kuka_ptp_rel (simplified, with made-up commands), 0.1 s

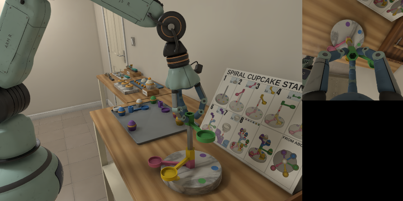R joints 30 23 94 1 50 69, 476 -278 1085, 13 -10 -99, -17 -98 8, 22, tips 0 -21 146, 17 9 146, -15 8 146. Torso joints 314. Base. Camera 140 -759 1344, 39 86 -33, 90 -44 -8

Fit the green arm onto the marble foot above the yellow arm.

PTP_REL {A1 0.04, A2 0.61, A3 0.77, A4 0.24, A5 -1.36, A6 -1.23}
GRIP(7.5)
